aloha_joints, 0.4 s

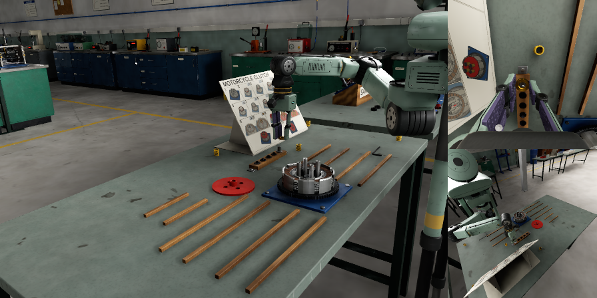R joints 54 104 -76 117 109 -95 156, 636 53 76, 0 1 -100, -100 1 0, 24. Torso joints 607. Base. Camera -47 1216 468, 60 -73 -31, -78 -63 -4
[0.942, 1.824, -1.320, 2.038, 1.910, -1.666, 2.722, 0.20, 0.607, 0.000, 0.000, 0.000]

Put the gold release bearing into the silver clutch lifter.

[0.923, 1.822, -1.331, 2.039, 1.903, -1.659, 2.735, 0.12, 0.607, 0.000, 0.000, 0.000]
